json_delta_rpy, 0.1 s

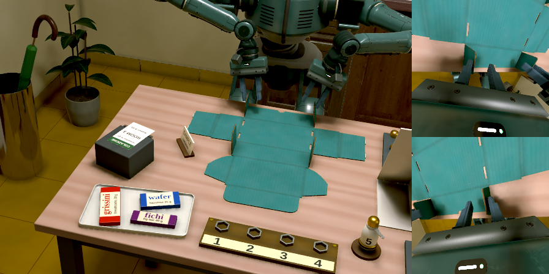R 417 -70 61, 29 20 -94, -3 -97 -22, 35. L 429 115 79, 5 -34 -94, -8 -94 33, 35. Base. Camera 2009 37 977, -82 -13 -56, -18 98 4

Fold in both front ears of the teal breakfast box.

{"right": {"position": {"x": -1.4, "y": -2.8, "z": -1.5}, "rotation": {"roll": -2.5, "pitch": -3.2, "yaw": -0.1}}, "left": {"position": {"x": -0.2, "y": 4.0, "z": 6.5}, "rotation": {"roll": 1.3, "pitch": -1.0, "yaw": -1.1}}}
